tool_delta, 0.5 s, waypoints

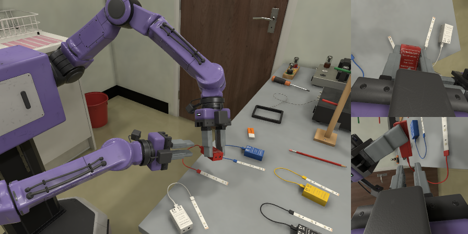R 39 459 542, 86 26 43, -13 94 -30, 20. L 114 452 519, 5 82 -58, -86 -26 -43, 34. Camera 558, 0 54 84, 100 -1 0

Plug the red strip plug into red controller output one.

R500500500 L500501500500500500466
